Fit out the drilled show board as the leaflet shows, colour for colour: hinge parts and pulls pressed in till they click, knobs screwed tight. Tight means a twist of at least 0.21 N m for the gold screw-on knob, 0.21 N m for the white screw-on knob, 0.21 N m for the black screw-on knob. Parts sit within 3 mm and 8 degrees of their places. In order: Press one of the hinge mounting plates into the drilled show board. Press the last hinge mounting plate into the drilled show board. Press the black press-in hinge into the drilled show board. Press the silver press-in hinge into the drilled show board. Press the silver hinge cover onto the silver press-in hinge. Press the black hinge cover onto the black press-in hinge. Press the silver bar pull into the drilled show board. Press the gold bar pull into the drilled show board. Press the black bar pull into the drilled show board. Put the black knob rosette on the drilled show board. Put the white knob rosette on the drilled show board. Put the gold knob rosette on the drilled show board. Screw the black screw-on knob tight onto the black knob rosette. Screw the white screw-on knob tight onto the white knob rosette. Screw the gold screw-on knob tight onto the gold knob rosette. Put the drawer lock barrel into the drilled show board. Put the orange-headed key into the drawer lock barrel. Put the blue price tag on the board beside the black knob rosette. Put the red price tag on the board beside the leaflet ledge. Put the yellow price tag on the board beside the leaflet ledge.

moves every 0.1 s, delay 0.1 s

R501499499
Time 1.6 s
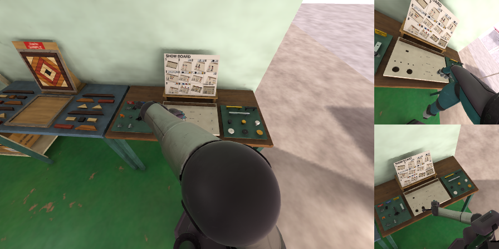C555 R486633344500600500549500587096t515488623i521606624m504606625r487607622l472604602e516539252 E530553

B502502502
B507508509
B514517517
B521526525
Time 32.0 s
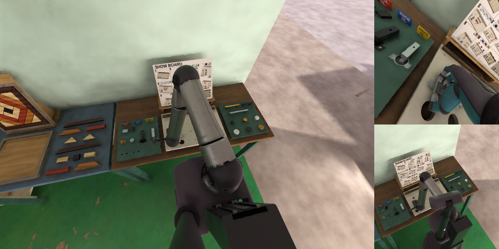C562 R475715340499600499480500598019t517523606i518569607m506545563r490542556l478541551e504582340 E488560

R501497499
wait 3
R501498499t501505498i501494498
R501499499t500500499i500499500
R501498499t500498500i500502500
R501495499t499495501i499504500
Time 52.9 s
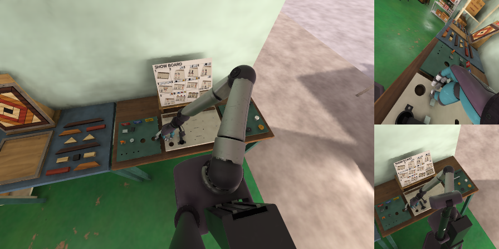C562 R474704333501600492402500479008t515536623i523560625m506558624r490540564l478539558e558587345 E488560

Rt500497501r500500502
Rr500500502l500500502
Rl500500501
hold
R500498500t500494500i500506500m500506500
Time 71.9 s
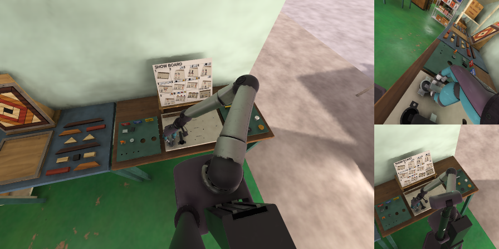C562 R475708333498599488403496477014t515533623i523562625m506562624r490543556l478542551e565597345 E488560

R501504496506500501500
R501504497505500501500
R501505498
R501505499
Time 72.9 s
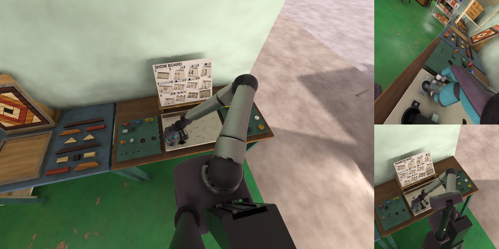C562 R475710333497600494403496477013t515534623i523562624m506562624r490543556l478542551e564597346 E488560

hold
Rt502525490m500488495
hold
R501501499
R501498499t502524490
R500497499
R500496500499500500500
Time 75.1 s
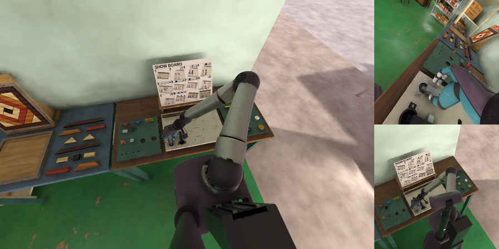C562 R473704333497600494402496480035t515522624i524572625m507572625r490541560l478540554e562590345 E488560

R450492512501529499500t500500501i500500501
R437496514501535499500r500500502l500500502
R430498516501538499500r500500502
R427499517501540498500e380469476
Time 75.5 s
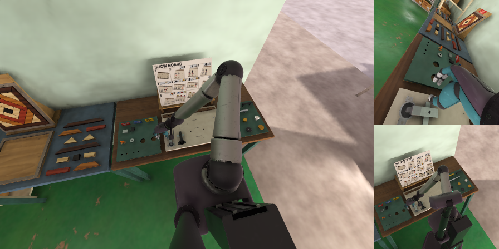C562 R456702337497600495401498514035t515522625i524572626m506572625r490541564l478539558e535579345 E488560

R427498518502541498500r500500502l501500501
R427498518503541498500l501500501
R429497517503540499500r500499501
R432497516503538499500r500499501
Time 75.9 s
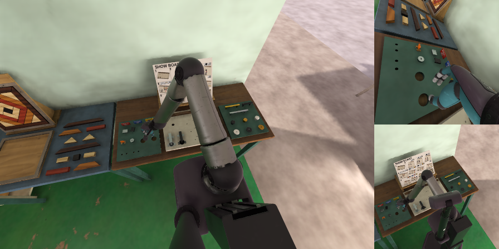C562 R433703343498600496417501556035t515522625i524572626m506572625r490541565l479539559e498572331 E488560

R442496513502532499500
R453496510502526499500e429504429
R462495508502520500500e443509435
R467496507502517500500e453514441
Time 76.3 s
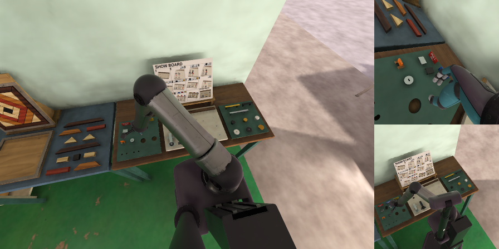C562 R417702348499600498439501579035t515522625i524572626m506572625r490540566l479539559e474572310 E488560

R468496506502516501500e464517455
R459497508502521501500e480523486
R448498511501529500500e488537512
R446504511499531498500
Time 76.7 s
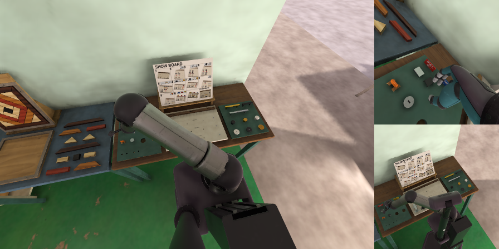C562 R403701351497600502458497591035t515522625i524572626m506572625r490540566l479539559e465579302 E488560

R453511509498528498500
R465516505498519498500
R477518503499511499500
R487515502
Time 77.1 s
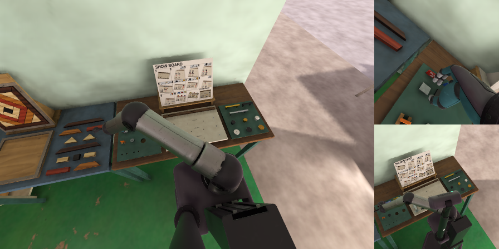C562 R390706354500600500481500598035t515522625i524572626m506572625r490540566l479539559e462596305 E488560

R494510501
R498504500
hold
hold
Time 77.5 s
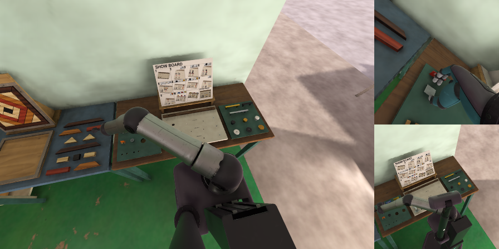C562 R388709354500600500483500599035t515522625i524572626m506572625r490540566l479539559e461600306 E488560

hold
R501506499500501501500
R502512499500503501500
R502516498500504501500
R502515498
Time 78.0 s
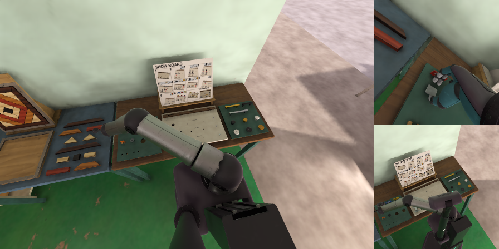C562 R388712354500600500485500599035t515522625i524572626m506572625r490540566l479539559e460603305 E488560

R501510499501502500500
R501506499
R501502499
hold
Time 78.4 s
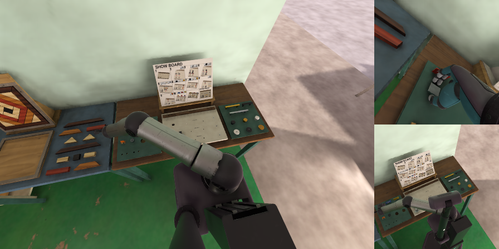C562 R388715354500600500487500599035t515522625i524572626m506572625r490540566l479539559e460606305 E488560

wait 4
R503500499
hold
Rt499499500
hold
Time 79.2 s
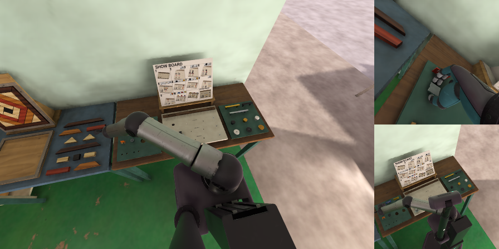C562 R388715354500600500487500599035t516522625i524572626m506572625r490540566l479539559e460606305 E488560

Rt498498499
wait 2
Rt500504500i500494499m500496500
Rt500509501i500494500
Rt500506501
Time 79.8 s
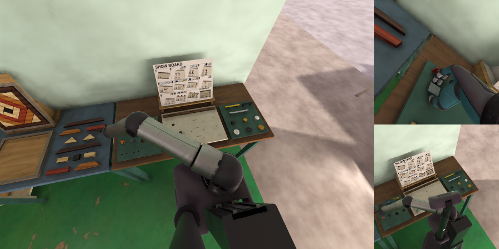C562 R388715354500600501487499599033t515522624i524570625m506570625r490540566l479539559e460606305 E488560

Ri500496500m500496500
Rt501505500m500496501
Rt501505499m499500500
Rt501514497i499494499m500497499r500500498l500500499
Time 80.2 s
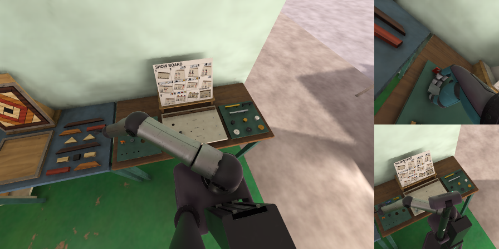C562 R388715354500600500487500599025t514525625i524565625m506566625r490540566l479539559e460606305 E488560

Rt502520494i498491498m500494497r500500497l500500497
Rt502518495
R501498500t502515496r500500497
R501495500t502513497i499492498r500500497l501501498
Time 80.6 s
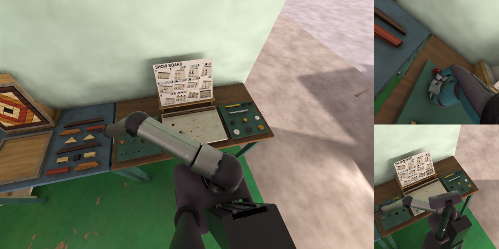C562 R388715354500600500487500599021t514529624i523564626m507566625r490540563l478539557e460606305 E488560

R502485500t502512497i500493498m499495498l501501498
R504474499t501511497r500500497l501501498
R511467497t501510497i499494498m499496499l500500498e505466499
R519467496500499500500t501509498m500497499r500501497l500500498e508459498
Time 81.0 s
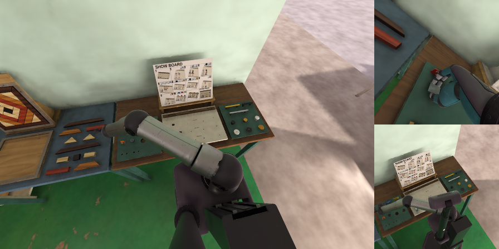C562 R389710354500600500487499599022t514528624i524564626m506566625r490540560l479541554e461600305 E488560

R527474495499489499500l500500498e512455501
R533482494498478498500t501510498r500501498l500501498e517454505
R545491493497469496500t501511497m500496499r500501498e521453506
R555495490497465496500e521455502
